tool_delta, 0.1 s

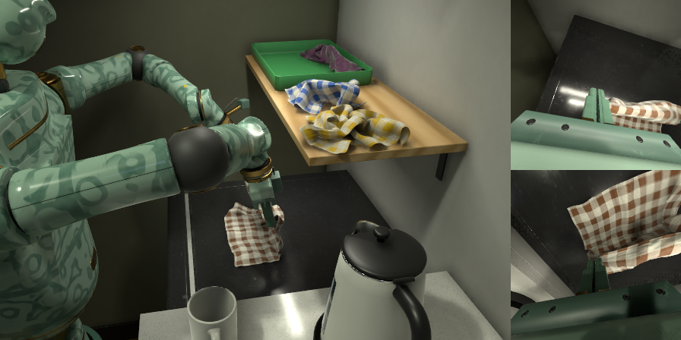R 26 571 797, 21 98 2, -7 0 100, 2. L -13 535 1022, 60 79 13, 22 0 -98, 2. Base. Camera 679, -1 48 87, 100 1 0

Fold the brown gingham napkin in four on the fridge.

R514500499500509500499 L485497497500488500499 B500500500
